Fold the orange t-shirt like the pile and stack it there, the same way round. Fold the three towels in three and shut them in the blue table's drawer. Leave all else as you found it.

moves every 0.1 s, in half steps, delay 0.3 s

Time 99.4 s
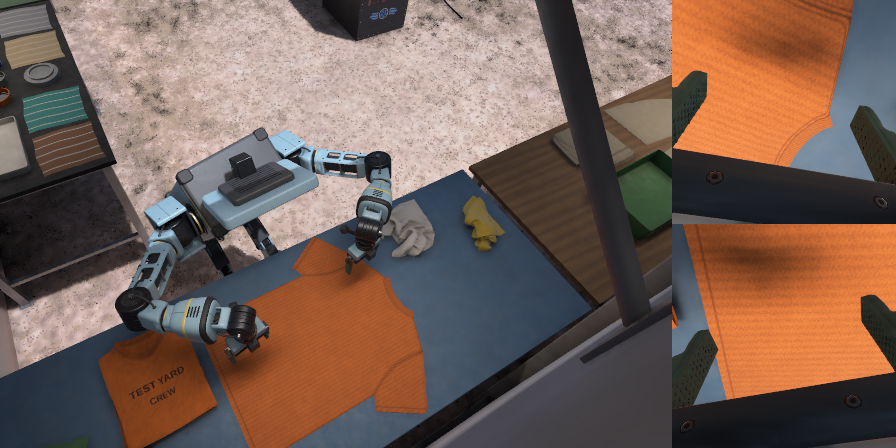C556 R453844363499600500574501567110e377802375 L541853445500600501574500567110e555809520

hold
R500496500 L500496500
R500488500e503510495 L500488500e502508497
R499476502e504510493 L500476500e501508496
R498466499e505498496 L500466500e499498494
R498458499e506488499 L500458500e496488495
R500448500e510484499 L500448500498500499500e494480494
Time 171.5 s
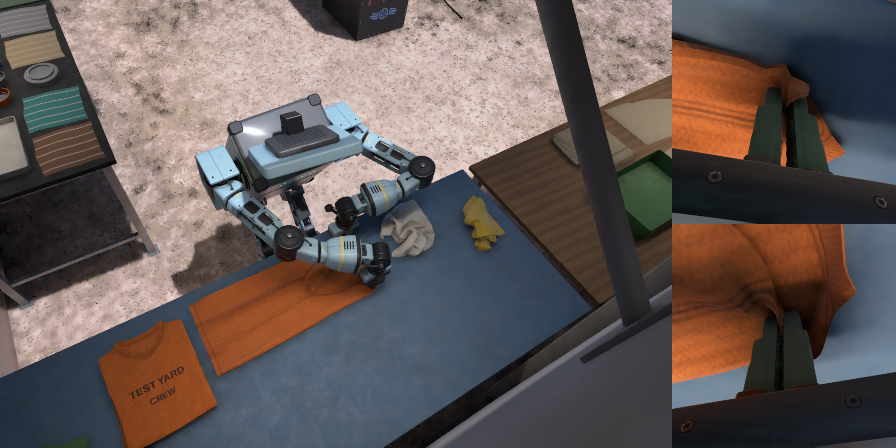C556 R553881438497600498586504551003e478818442 L525881484497600498586504552006e595811519

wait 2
R500492500503498499500 L500490500501500498500
R500478500502498497500 L498476499502500497500
R497460498503500495500 L497458498503500495500
R495446497 L494448498503500495500e491460489
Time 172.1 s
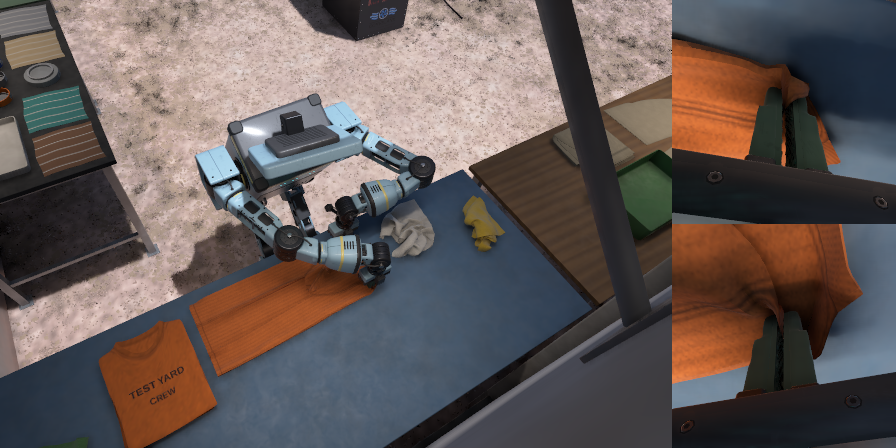C556 R553881438497600498586504551003e478818442 L525881484497600498585504552005e595811519

R491440496501500498500e488474485 L491442496e489458491
R487442494 L487442494e488460490
R484446492 L484444492
R483440489 L482442488
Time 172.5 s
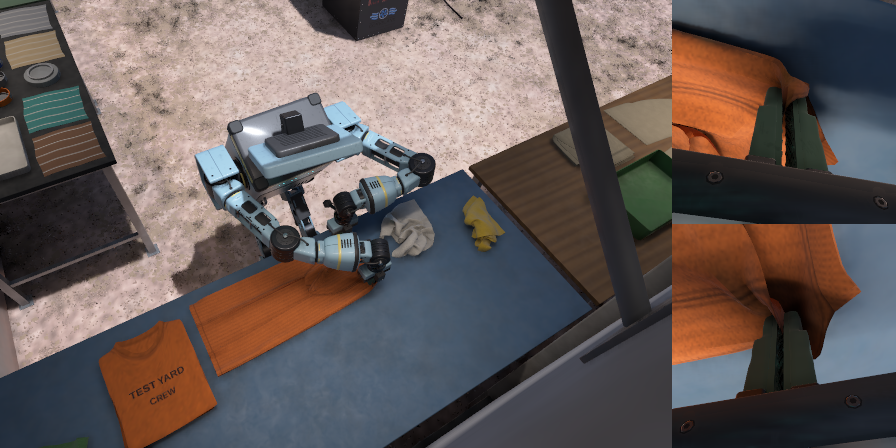C556 R552871437500600500586501551002e475814439 L524871483500600499585500552005e593805517

R479448488 L479448488
R478446486 L478448486
R474450485 L474450485
R469452485 L470452483
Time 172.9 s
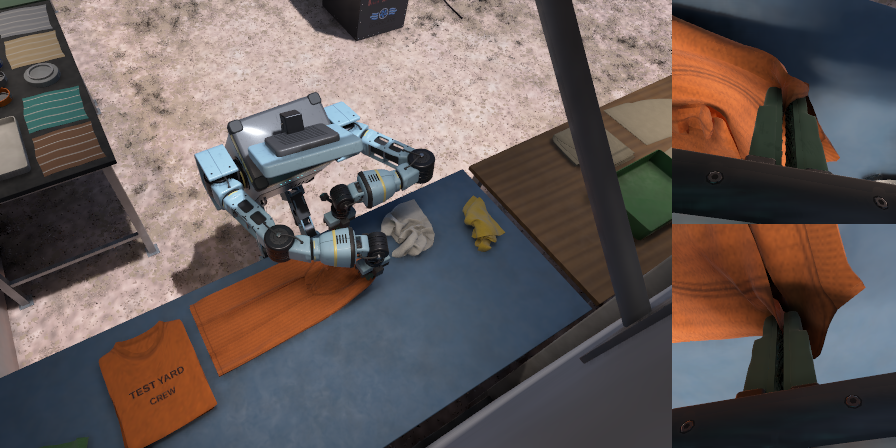C556 R549859435500600500586500552002e472808436 L520859481500600500586500552005e591798514

R466454482 L467454481
R465458480 L465458480
R472468481 L470468483
R479478488 L479478488
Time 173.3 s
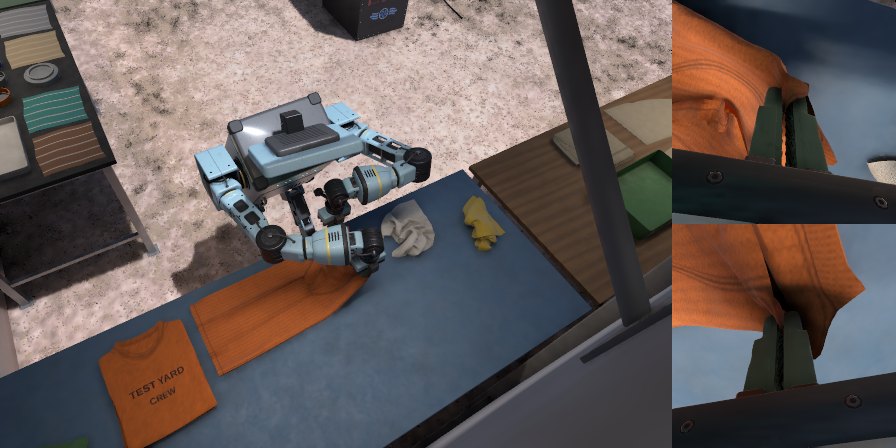C556 R543848432500600500586500551002e467803432 L514848477500600500585500552005e586791510

R489488495 L490488493
hold
hold
hold
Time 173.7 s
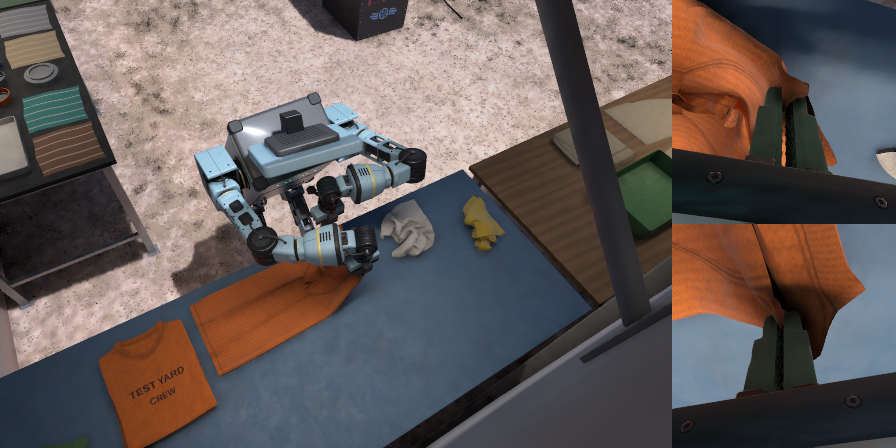C556 R537842428500600500586500551002e461800428 L509842474500600500585500552005e580787505

hold
hold
R500500500501500498500
hold
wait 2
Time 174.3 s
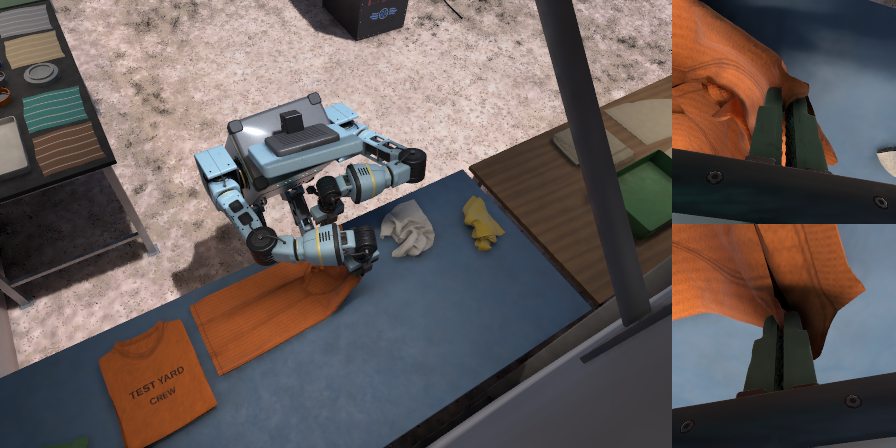C556 R537842428500600500586500551002e461800428 L509842474500600500585500552005e580787505

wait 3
B500498500
B500495500
B500492500
B500489500
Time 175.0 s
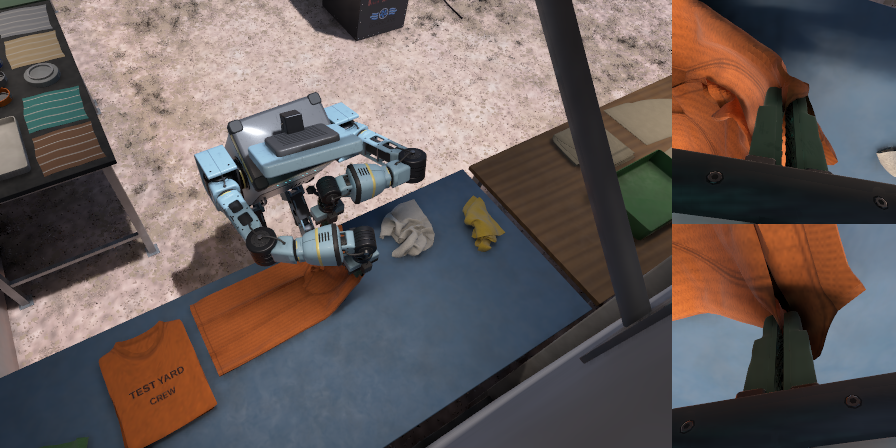C556 R537842428500600500586500551002e460800428 L509842474500600500585500552005e580787505

B500485500
B500482500
B500479500
B500477500
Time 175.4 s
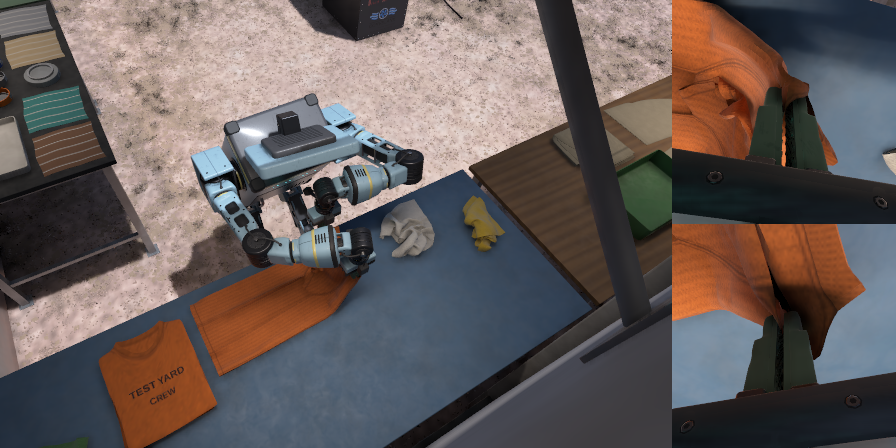C556 R533842426500600500586500551002e458800426 L506842472500600500585500552005e577787503

B500474500
B500472500
B500469500
B500467500
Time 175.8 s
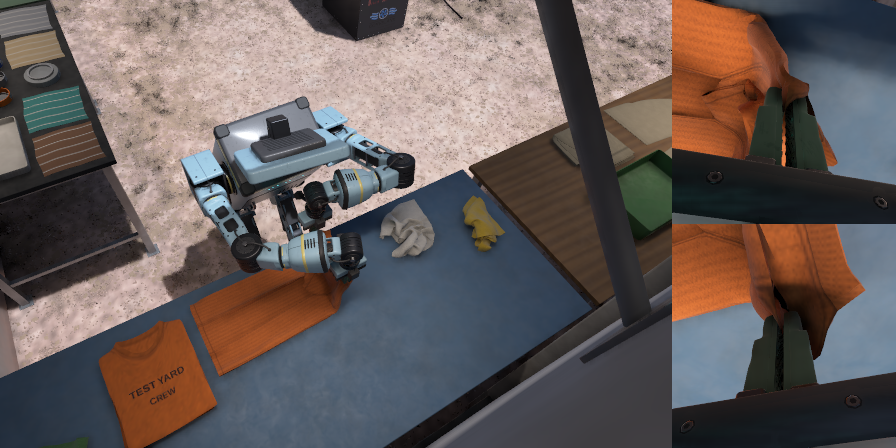C556 R525842421500600500586500551002e450800421 L497842467500600500585500552005e569787499

B500466500
B500464500
B500463500
B500462500
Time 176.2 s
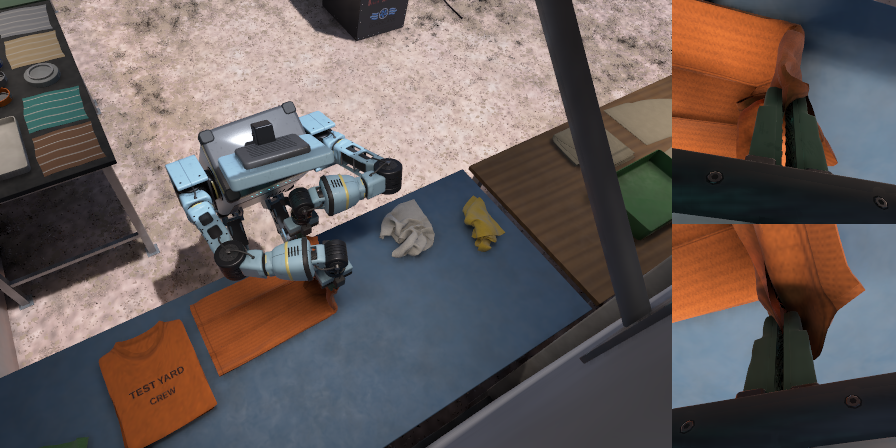C556 R514842414500600500586500551002e439800415 L486842460500600500585500552005e558787492

B500461500
B500461500
B500461500
B500461500
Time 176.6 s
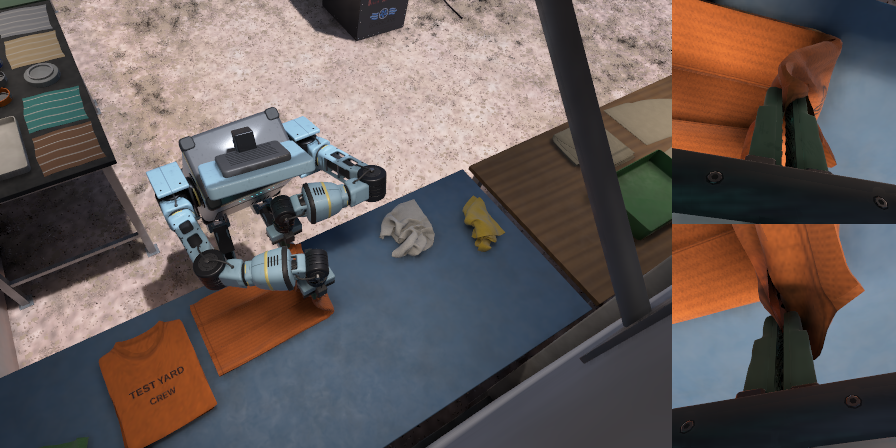C556 R500842406500600500586500551002e425800406 L472842452500600500585500552005e544787484

B500462500
B499462500
B499463500
B500465500
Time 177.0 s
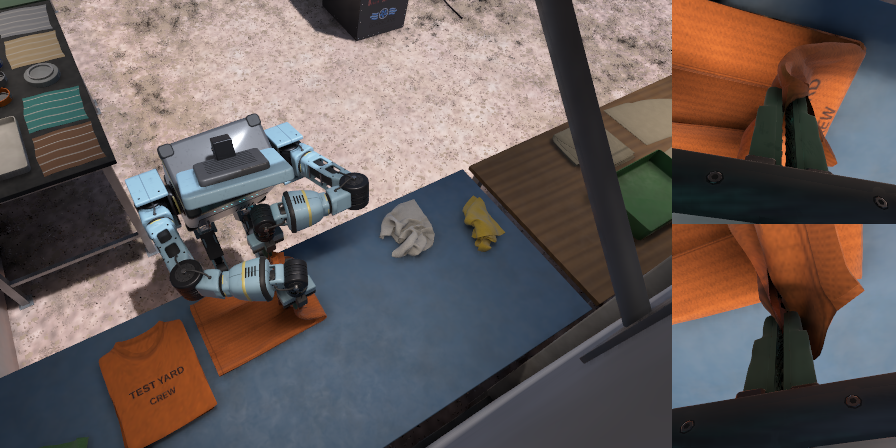C556 R485842397500600500586500551002e410800397 L457842443500600500585500552005e530787475

B500467500
B500468500
B500470500
B500472499
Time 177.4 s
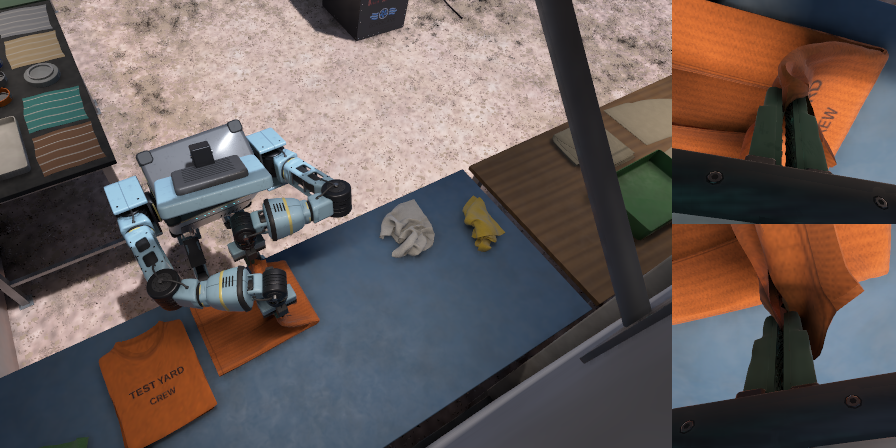C556 R471842389500600500586500551002e396800389 L443842435500600500585500552005e516787467

B500475499
B500478500
B500481501
R502500501 B500484500
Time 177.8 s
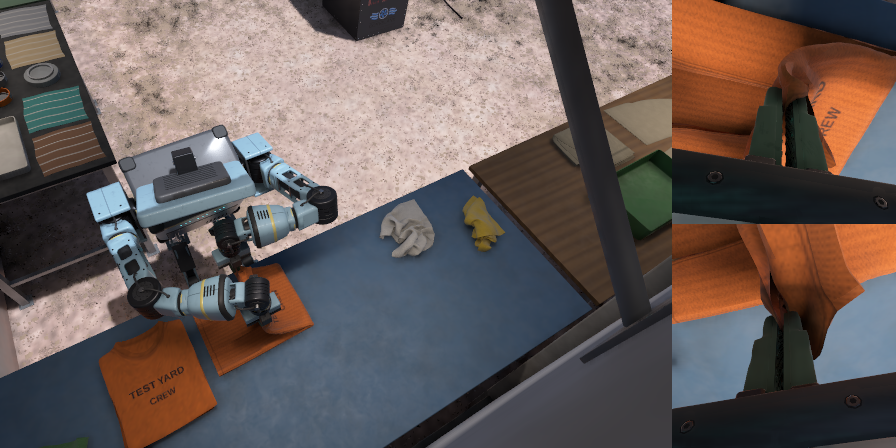C556 R460842382500600500586500551002e385800382 L432842428500600500586500552005e504787460

B500487500
B500490500
B500493500
hold
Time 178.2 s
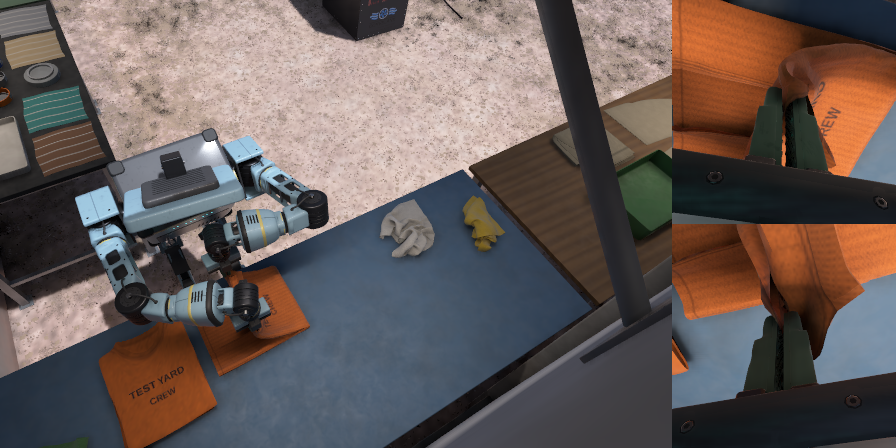C556 R453842378500600500586500551002e378800378 L425842424500600500586500552005e497787455

hold
hold
hold
hold
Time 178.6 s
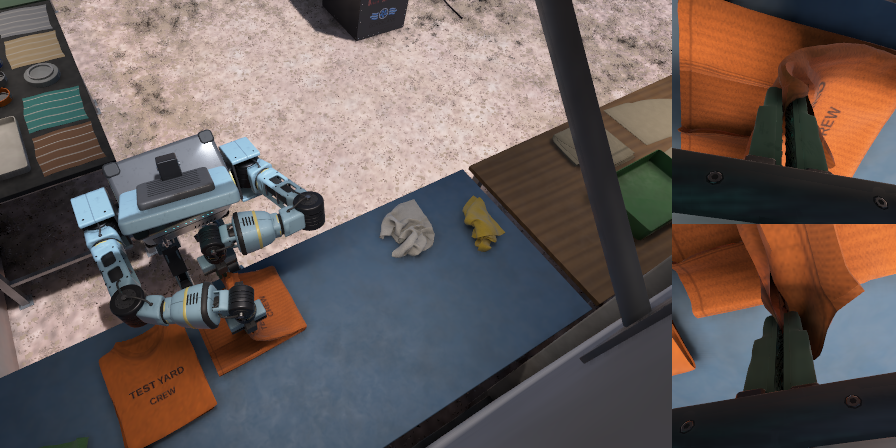C556 R451842377500600500586500551002e375800376 L423842423500600500586500552005e494787454

hold
hold
R493508496501500498500 L495508497501500498500
R488520490502500497500 L488520492502500497500
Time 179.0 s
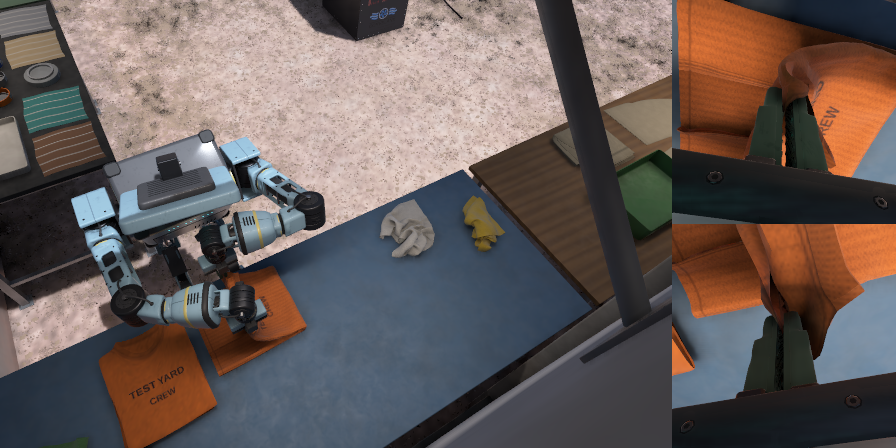C556 R451842377500600500586500551002e375800376 L423842423500600500586500552005e494787454

R480532482503500495500 L479532484504500493500
R475538479504498493500 L474538481505500492500
R473542480507498490500 L473542482505500492500
R473540482506500487500 L475540484505500489500
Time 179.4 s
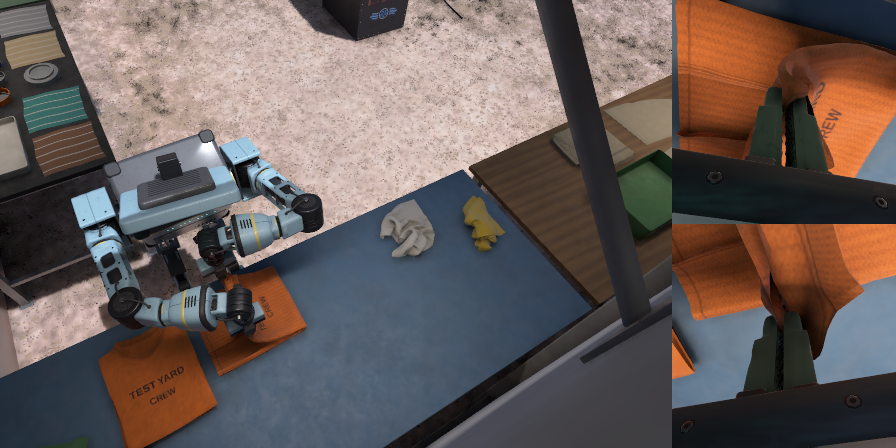C556 R450845376502600501586498551002e373801375 L422844422502600501586498552005e493788452

R478532486505500489500 L480532487505500489500
R484522492504500493500 L484524492504500493500
R492512497502500497500 L492512495502500497500
hold
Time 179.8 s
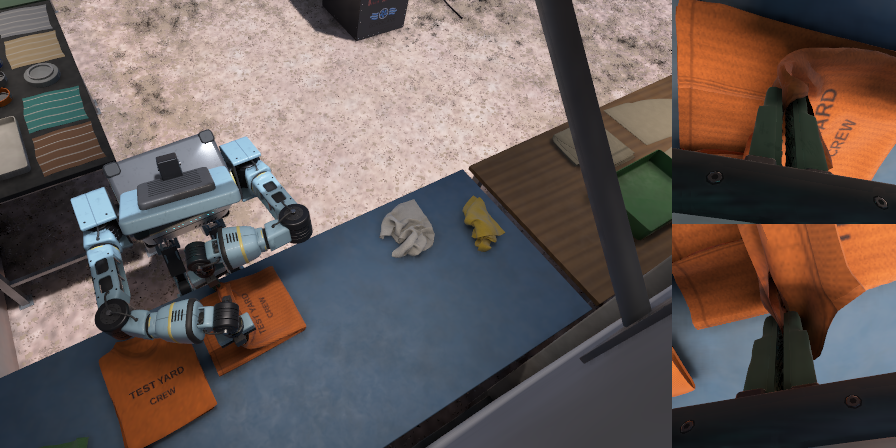C556 R444853372509599505585489552002e364809370 L416853418510599506585489552005e484791444

hold
hold
hold
R503500499 L502500501 B500499500
R504500501 L503500502 B500498500
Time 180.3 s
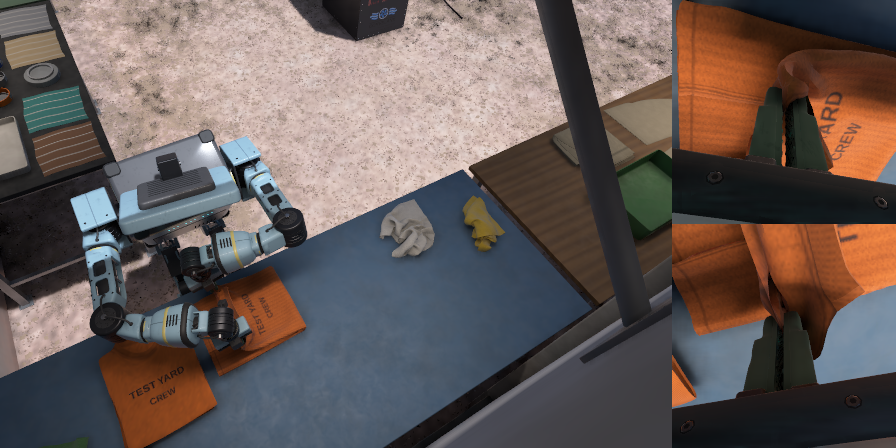C556 R443856371512599507585487552002e360811368 L415855417512599507585486551005e480792441

R507498504 L507500504 B500496500
R508498505 L508500505 B500494500
R510500507 L512500508 B500493500
R514500507 L513500509 B500492500
R518500509 L518500509 B500490501
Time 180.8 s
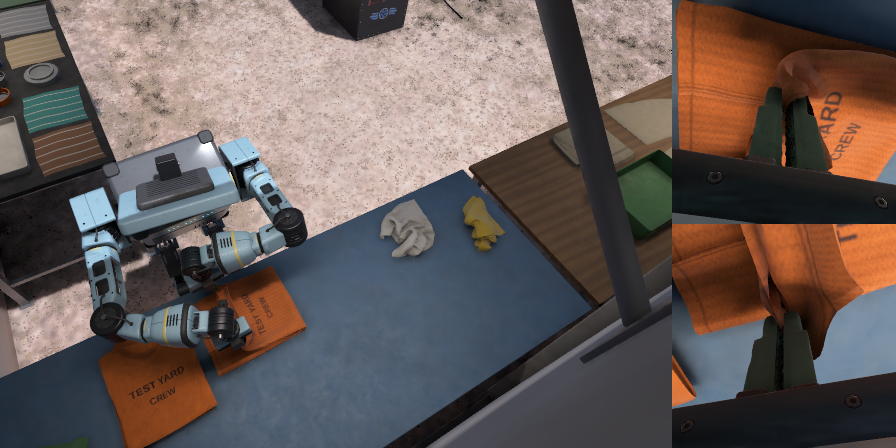C556 R443855371511599507585487552002e360811368 L415855417512599507585486551005e480792441

R519500510 L518500512 B500489501
R520500513 L520500513 B500488500
R522500514e521490509 L523500513 B500486500
R524500514 L524500514e520490518 B500485500
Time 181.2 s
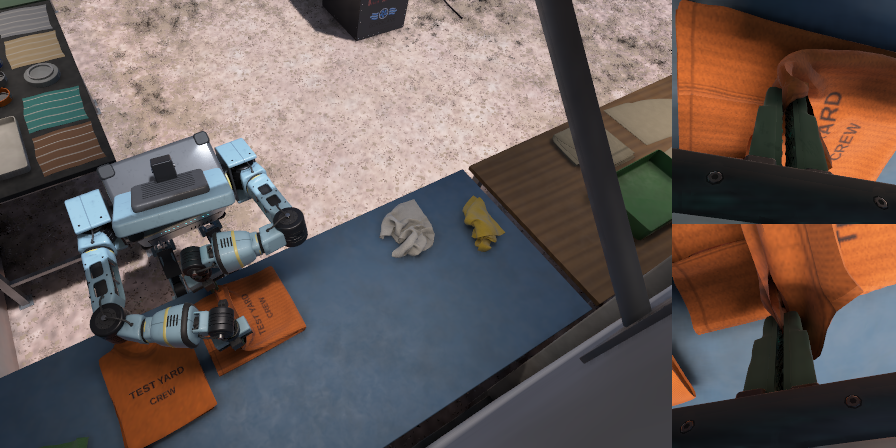C556 R443855371511599507584487552002e360811367 L415855417512599507585486552005e480792441

R524500514501502498500 L523500515e520492518 B500485501
R525500516 L525498516 B501485501
R528500516 L528500516 B501484500
R528502516 L528502516 B500484500
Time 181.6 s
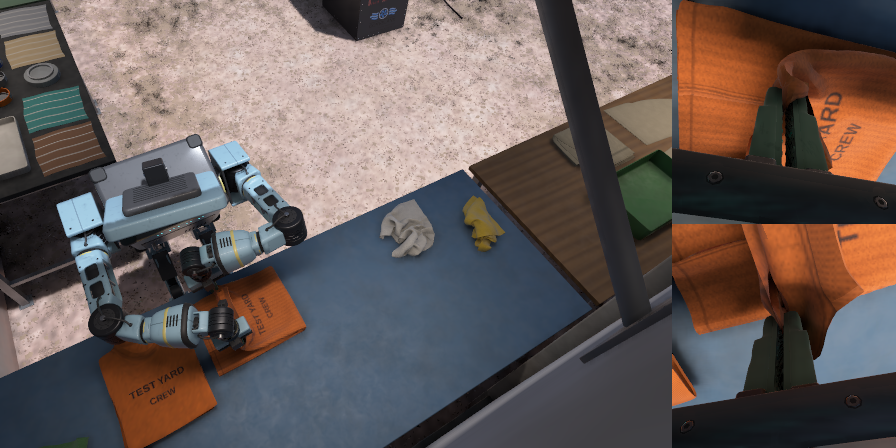C556 R443856371511599507585487552002e360810366 L415855417512599507585486552005e480792442

R526500515 L527500518 B500484501
R527498518 L527498518 B500483501
R528500516 L528500516 B500484500
R524500514 L526500515 B500485500
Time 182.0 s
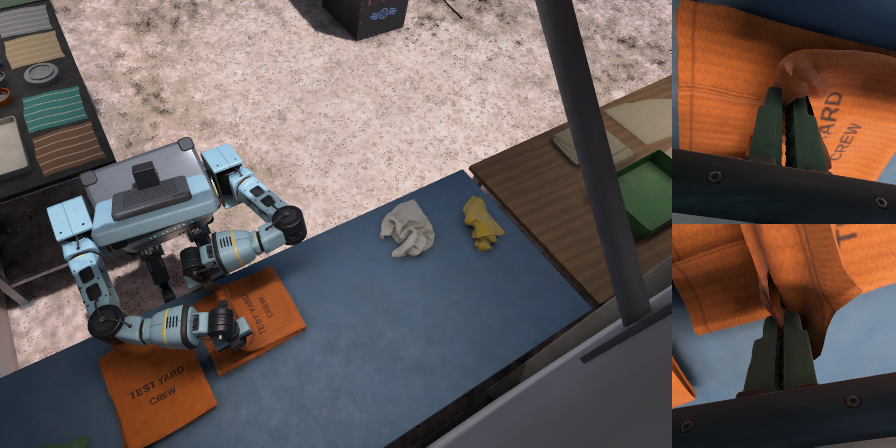C556 R443856371512599507585486551002e359810366 L415856417512599507585486552005e479792443

R524500514 L525500516501502498500 B500485500
R523500515 L523500515 B500485501
R522500514 L520500513 B500487501
R521500512 L519500510 B500488500
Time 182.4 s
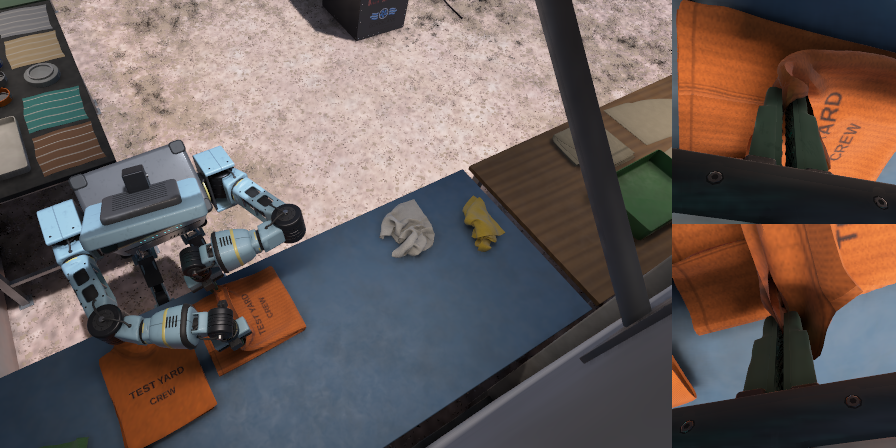C556 R443855371512599507585486551002e359810366 L415855417512599507584486552005e479792445

R519500510 L521500512 B500489500
R515500510 L517500511 B500490500
R512498508 L513500509 B500492500
R512500508 L510500507 B500494500
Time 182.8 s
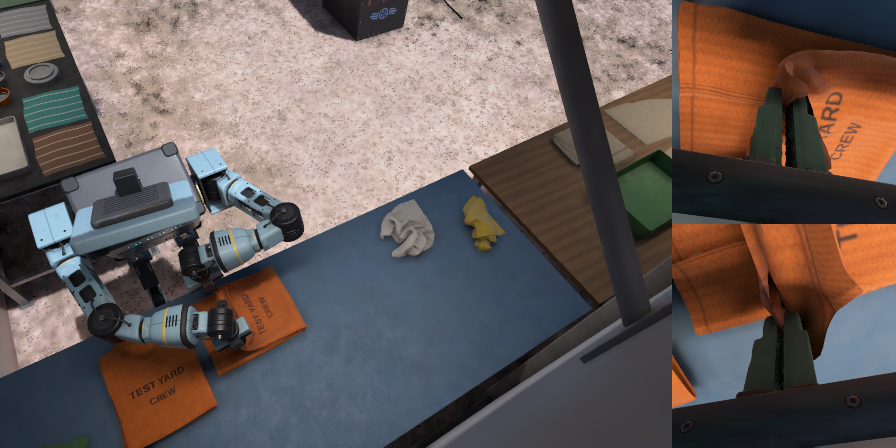C556 R443856371512599507585486551002e359809367 L415855417512599507585486551005e477792446

R509500504 L509500504 B500495501
R506500502 L508500503 B500496500
R503500502
hold
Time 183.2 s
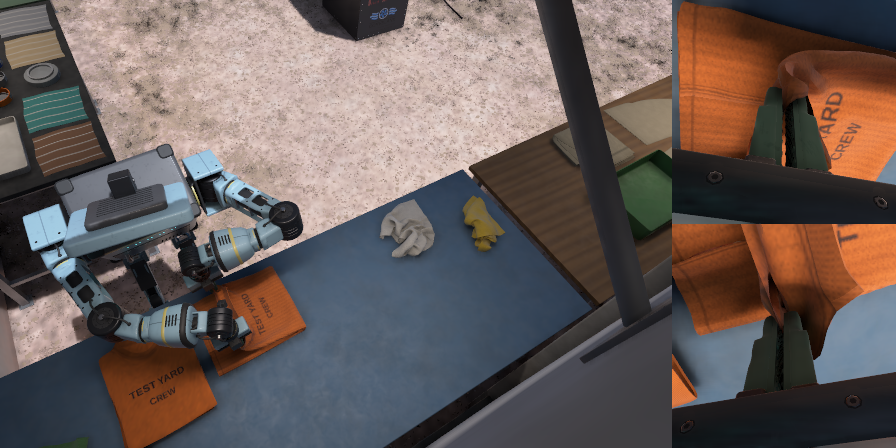C556 R442855371512599507585486551002e359809367 L414855417512599507585486551005e477793447

hold
R500500500
hold
hold
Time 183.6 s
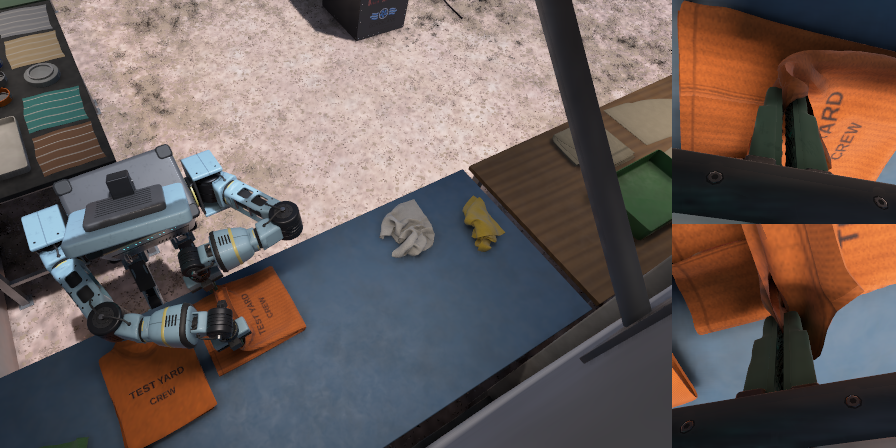C556 R442855371512599507585486551002e359809368 L414855417512599507585486551005e476793448

hold
hold
R497506498503500495500 L497506498503500495500
R493512496507500490500 L493512496507500490500
R487520491510500485500 L486520493508500484500
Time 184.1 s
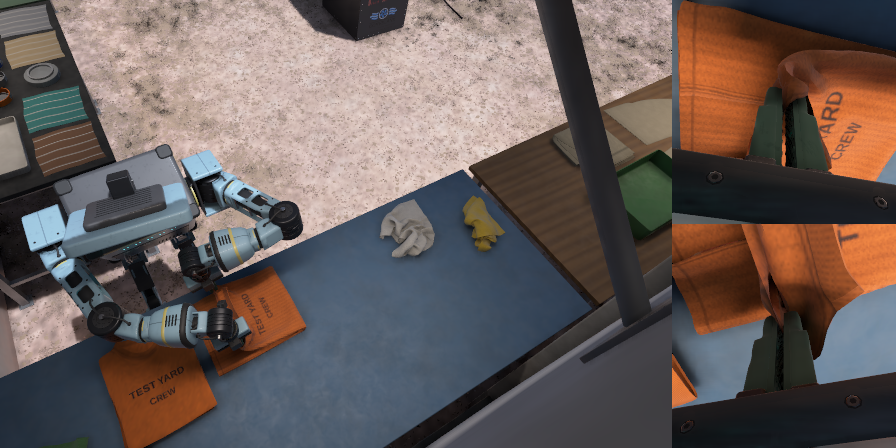C556 R442855371512599507585486551002e359809368 L414855417512599507585486551005e476793448

R485524490510500481500 L482524491510500481500
R483526489512500479500 L482526491512500479500
R483526489512500479500 L483526489512500479500
R483526489514500478500 L483526489512500479500
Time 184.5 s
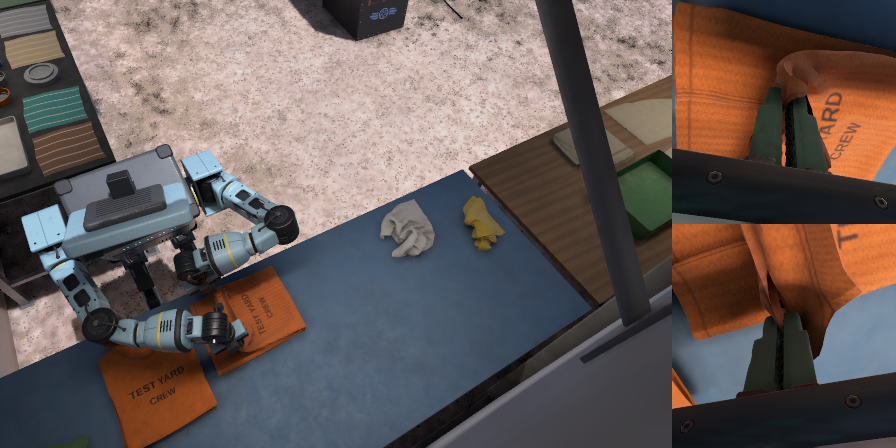C556 R441858370518598511583478551002e354813363 L413858416519598511583478551005e472793442

R482526491514500478500 L482526491513500480500
R481528490512500479500 L482526491513500480500e438494457
R482528488512500479500 L481526490512500479500e428484457
R482526488513500477500 L481524490512500479500e421482460
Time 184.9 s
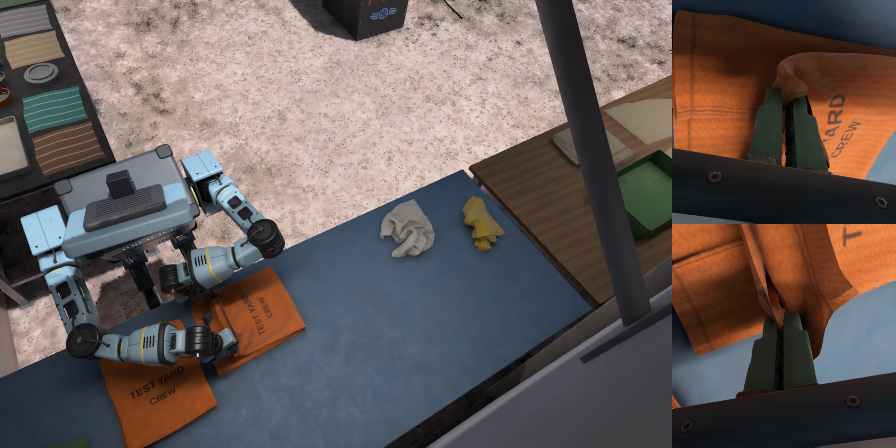C556 R437864368533592520579461548002e342822356 L409864414534592520579461548005e461795430

R482524488512500479500 L482524491513500480500e425492465
R485520490510500485500 L485520490510500485500e444500475
R490516493508500488500 L490514493505500489500
R495508497 L495506497503500492500
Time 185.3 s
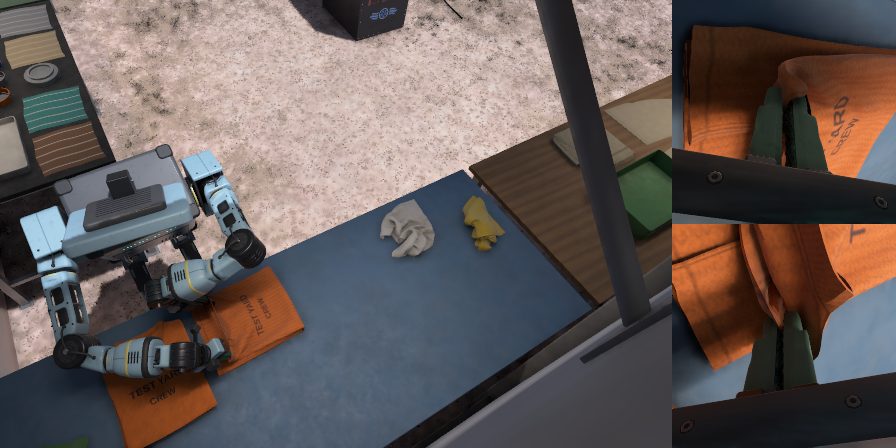C556 R433869365548583529571444543002e330832353 L405869411548583529571444543005e446793420

hold
hold
hold
hold
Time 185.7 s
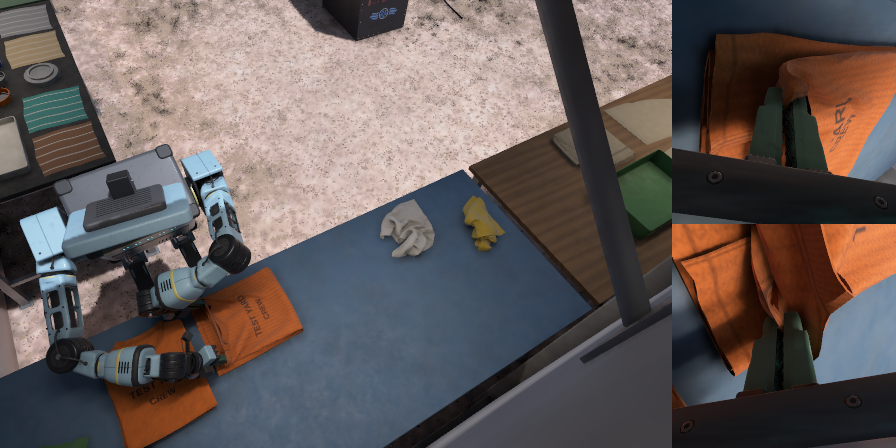C556 R431873364555577533565436540002e324837353 L403873410555577533565436540005e436794416

hold
R495500497499500502531 L495500497499500504529
R487500491497500505500 L486502493498500506500
R477500487496500509500 L477502487495500508500
R472500484493500514500 L470500483491500513500
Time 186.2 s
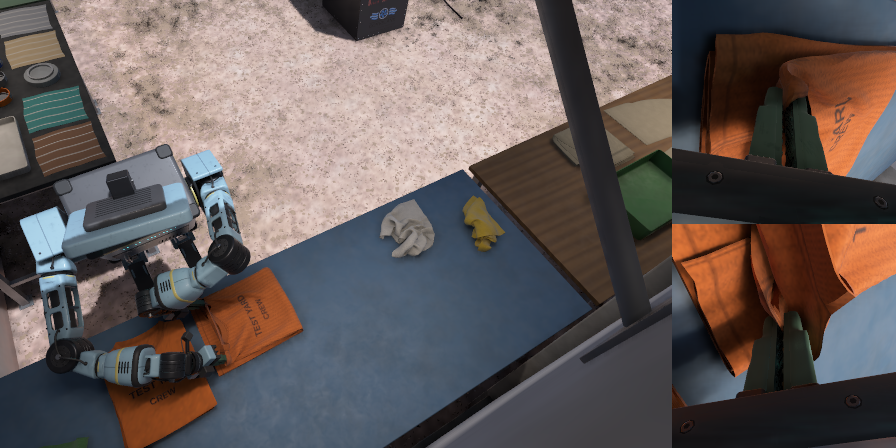C556 R431873364555577533566436540002e324837353 L403873410555577533565436540005e436794416

R469500482490500515500e493472488 L470498480489500517500
R469498482490500515500 L472500481491500518500
R470498483491500518500 L470498483491500518500
R472496484490500519500 L472496484489500517500
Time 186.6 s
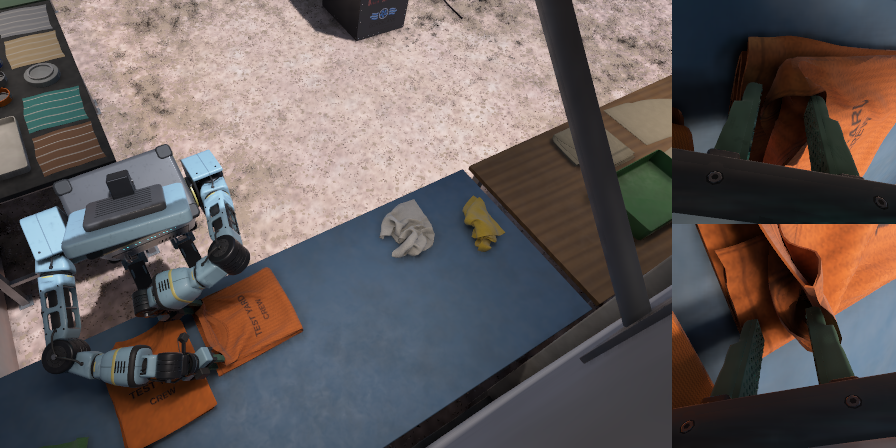C556 R426873361548583529570444543033e323835351 L398873407548582529571443543034e436794416

R474492485491500518500 L474492485489500517500
R474488485491500518500 L474488485491500518500
R476486486491500518500 L477486485491500518500
R479484488489500517500 L478486486489500517500
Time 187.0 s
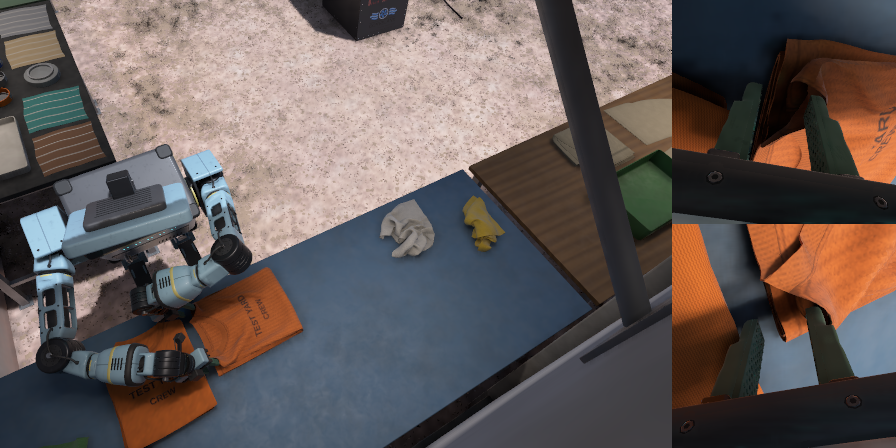C556 R420872357537590522577456547033e322829349 L391872403537590522577456547034e438794417

R483486489490500515500 L484486492491500513500
R488488492495500511500 L489488495493500510500
R495494497498500506500 L495494497
hold
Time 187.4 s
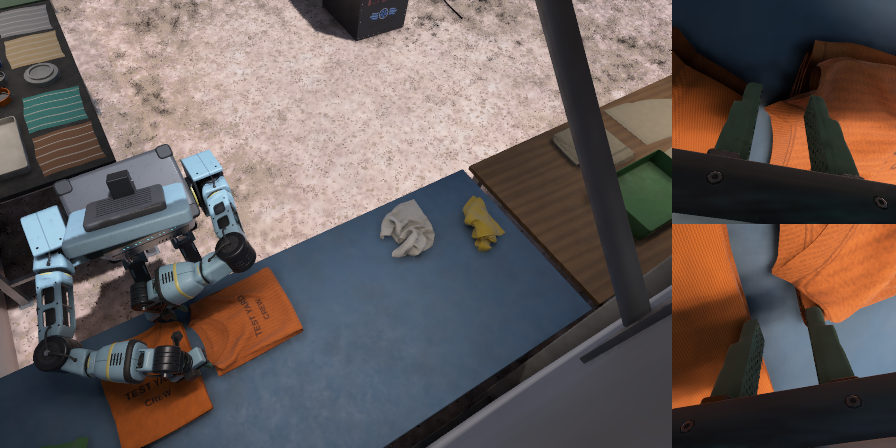C556 R414869353525596514582472550033e324823348 L386869400525596515582471550034e442793418

R500500500
hold
R502496501500500500521 L500498500501500503521e501490503
R507488507499500504500 L506490506498500506500e515488510
R513478516498498511500 L515478514498500511500
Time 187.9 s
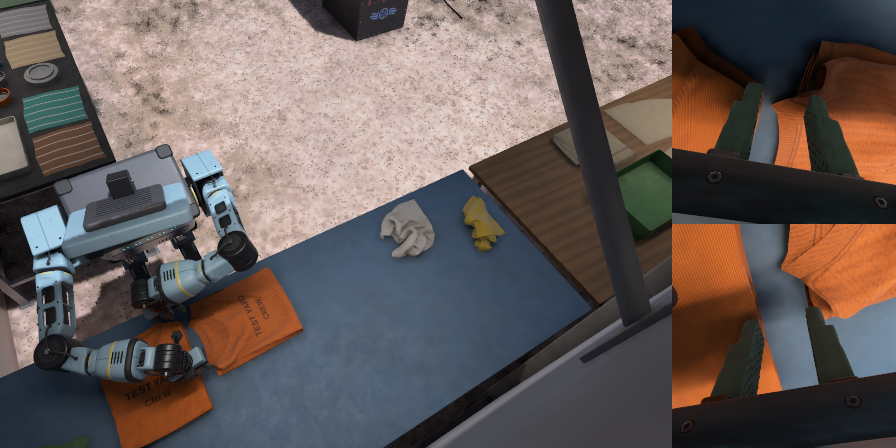C556 R413868353522597514583474550033e324822349 L385868399523596513582474550034e442793419

R523464527495498518500 L524464525497498519500
R530454534496500524500 L531454533496498524500
R536448536497500522500 L536450536497500522500
R538450537501500517500 L538450537501500517500
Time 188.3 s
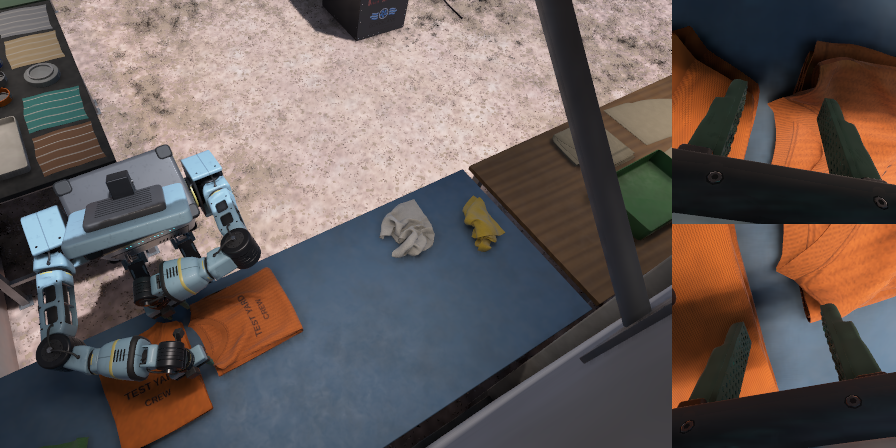C556 R415865354518597513583477551054e328820349 L387865401518598512583478550055e446791421

R542452535504500512500 L541452536505500511500
R544456531507498507500e562464541 L542456535508500505500
R540464524507498504500 L536464529508500503500
R531474515503500502500 L527476520506500502500
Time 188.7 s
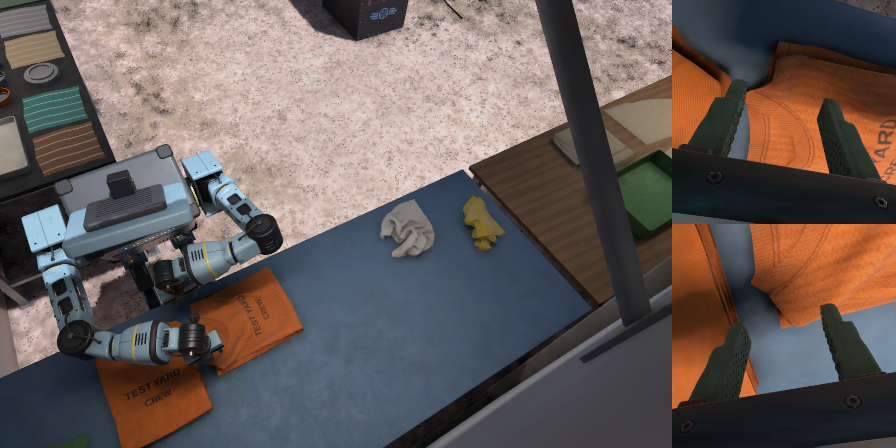C556 R422855362503599511586492551054e344811356 L394855408502599510585493551055e463789433

R516488508 L512488510
L503496502
hold
hold
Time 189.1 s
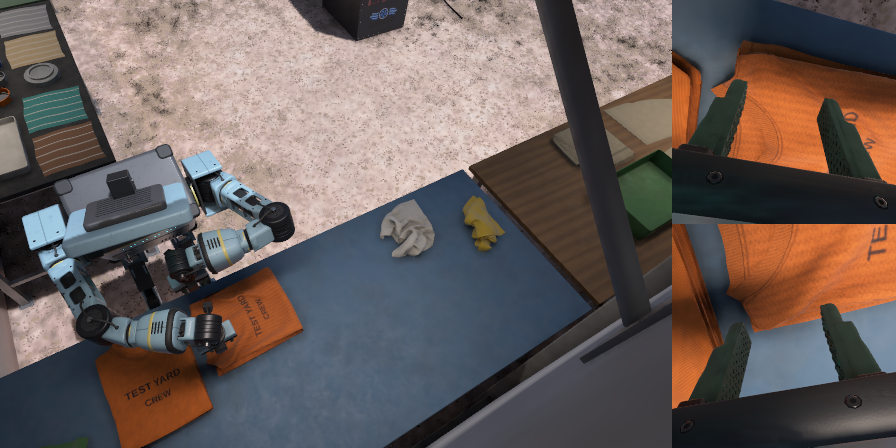C556 R430847368499599515586493551054e355805364 L402847415499599515586493551055e470787442

R497516493498500499500 L496516495498500499500
R493534486495500497500 L492534490495500497500
R488556475493500496500 L486554481493500496500e487516477
R487568470492500495500 L482568476492500495500e476520467
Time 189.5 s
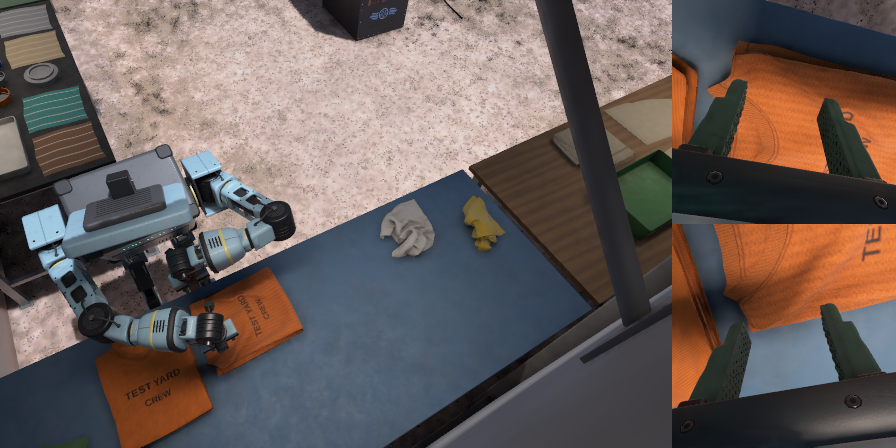C556 R431847368499599515586493551054e356805365 L402847415499599515586493551055e471786443

R486576467490500493500 L482574476490500493500
R485572468488500492500 L482572476487500494500
R488558475493500493500 L484558480491500496500
R492540483496500495500 L489542488493500496500
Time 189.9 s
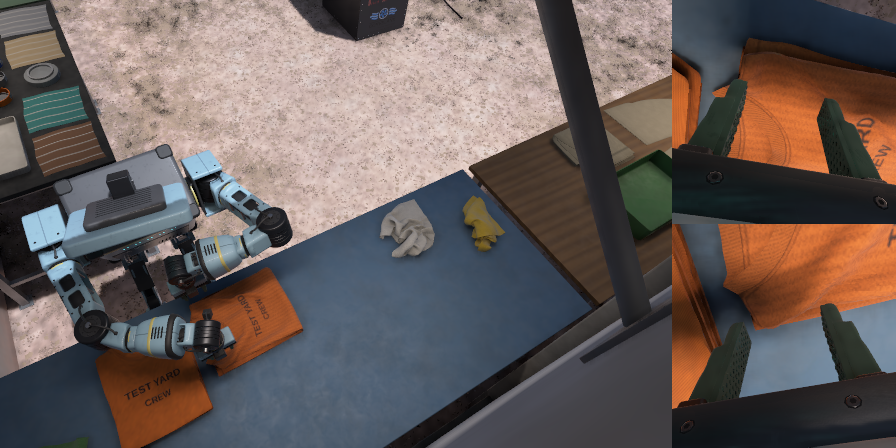C556 R429857363502599511585493552054e351811361 L400857411502599511586492551055e467790438

R497522491497500498500 L494522494
R499508497
hold
R500500500
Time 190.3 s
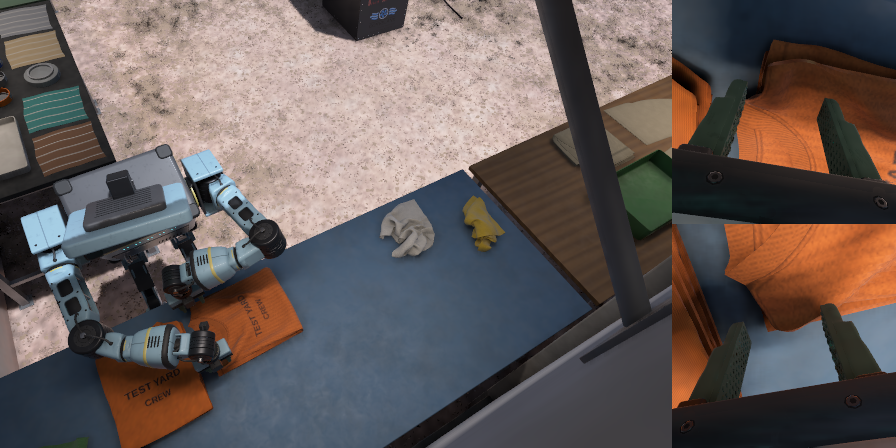C556 R426870358506600505585492552054e345818358 L396870407507600505585492552055e463796431

R499502502 L500504500
R499522509e498504499 L506524499
R498540513 L510540499
R498532511 L507530500
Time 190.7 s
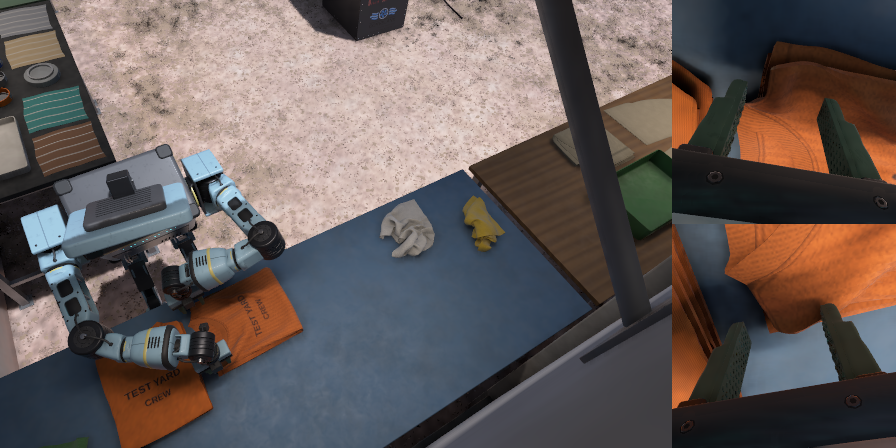C556 R426871357507600504585492552054e345818358 L396871407507600504585492552055e462796431

L503510499
hold
hold
R501518498 L500518500e499504497
